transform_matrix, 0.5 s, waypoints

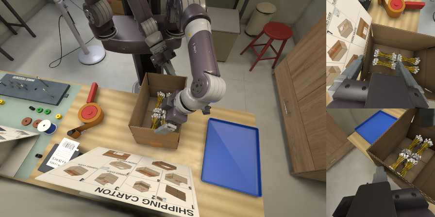R 365 155 160, 56 45 -70, 62 -78 0, 0. L 589 98 197, -5 -51 -86, -98 19 -5, 94. Base. Camera 813 103 680, -48 0 -88, 3 100 -1
right matrix: 0.549 0.621 0.559 0.365 0.431 -0.784 0.447 0.155 0.716 -0.005 -0.698 0.160; gripper: 0.000
left matrix: -0.191 -0.980 -0.052 0.589 -0.837 0.190 -0.514 0.098 0.514 -0.054 -0.856 0.197; gripper: 0.094
base: 0.000 0.000 0.000

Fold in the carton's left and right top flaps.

right matrix: 0.549 0.617 0.563 0.350 0.429 -0.787 0.444 0.158 0.717 -0.002 -0.697 0.160; gripper: 0.005
left matrix: -0.188 -0.977 -0.100 0.580 -0.831 0.213 -0.514 0.104 0.524 -0.014 -0.852 0.194
